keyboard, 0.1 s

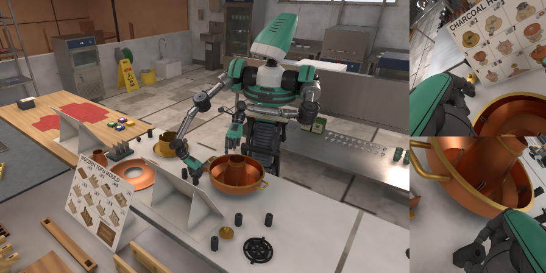R -56 925 1220, -2 100 -1, 97 2 -24, 14, tips 15 27 124, 15 66 125, 7 45 63, -10 43 56, -22 42 51. L 127 724 1182, 0 100 0, 39 0 92, 71, tips 15 12 123, 15 -105 124, 6 -43 78, -10 -40 69, -21 -39 61. Base. Camera 981, 0 48 88, 100 0 0

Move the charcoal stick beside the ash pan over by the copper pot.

R> x14 thumb -1 -5 1 index -1 4 1 L> x6 thumb 0 -4 1 index 0 7 1 ring 0 0 -2 little -1 0 -2
